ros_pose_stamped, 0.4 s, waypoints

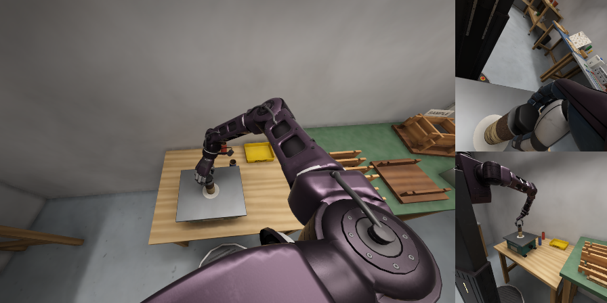R 443 -86 308, -1 -1 -100, -56 83 0, 50, tips 13 8 105, 17 71 106, 3 70 106, -10 71 102, -23 73 92. Base. Head -25 53. Camera 119 -34 932, 54 -25 -80, -42 -91 0
pose: {position: {x: 0.4428, y: -0.0864, z: 0.3081}, orientation: {x: 0.293, y: -0.956, z: 0.002, w: 0.003}}
gripper: {position: 0.0504}
thumb: {thumb_x: 0.0126, thumb_y: 0.0077, thumb_z: 0.1047}
index: {index_x: 0.0174, index_y: 0.0708, index_z: 0.1060}
middle: {middle_x: 0.0033, middle_y: 0.0705, middle_z: 0.1057}
ring: {ring_x: -0.0105, ring_y: 0.0710, ring_z: 0.1018}
little: {little_x: -0.0235, little_y: 0.0726, little_z: 0.0920}
base: {forward: 0.0000, left: 0.0000, turn_left: 0.000}
head: {pan: -0.434, tilt: 0.929}

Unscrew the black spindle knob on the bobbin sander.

pose: {position: {x: 0.4419, y: -0.0849, z: 0.3084}, orientation: {x: -0.153, y: -0.988, z: 0.000, w: 0.002}}
gripper: {position: 0.0510}
thumb: {thumb_x: 0.0124, thumb_y: 0.0078, thumb_z: 0.1047}
index: {index_x: 0.0173, index_y: 0.0707, index_z: 0.1061}
middle: {middle_x: 0.0033, middle_y: 0.0706, middle_z: 0.1058}
ring: {ring_x: -0.0104, ring_y: 0.0719, ring_z: 0.1026}
little: {little_x: -0.0235, little_y: 0.0728, little_z: 0.0919}
base: {forward: 0.0000, left: -0.0006, turn_left: 0.001}
